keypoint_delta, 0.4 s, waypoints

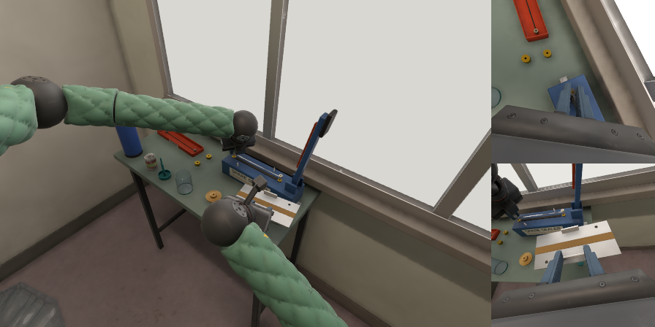R 44 540 454, 38 61 69, 88 0 -48, 39. L -34 601 777, -15 84 52, 96 0 29, 11. Camera 1408, 1 65 76, 100 -1 0

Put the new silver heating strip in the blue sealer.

R500499501534502480466502517 L499512500490500498511500504
